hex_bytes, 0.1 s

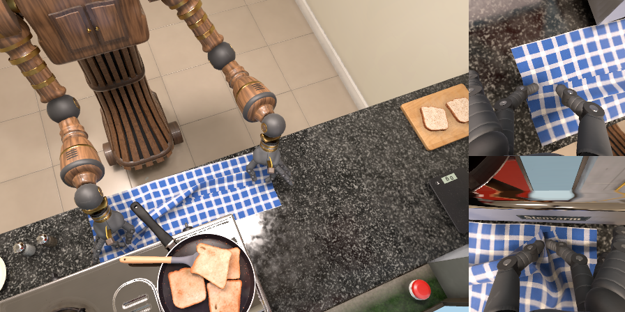R -280 1219 175, 28 86 -42, -88 5 -48, 1, tips 0 -13 145, 23 100 131, 0 6 147, -23 96 135. L 179 1205 402, -5 89 -45, -100 -3 5, 28, tips 0 24 145, 23 -102 129, 0 -21 147, -23 -102 129. Camera 1257, 6 93 37, 100 -7 0

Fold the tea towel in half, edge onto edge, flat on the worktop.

7FF7FD8008018007FFFFF8008008008008008008008008008008008007D27C37EE79F7D48AECC3800800800800800800800800800800800800
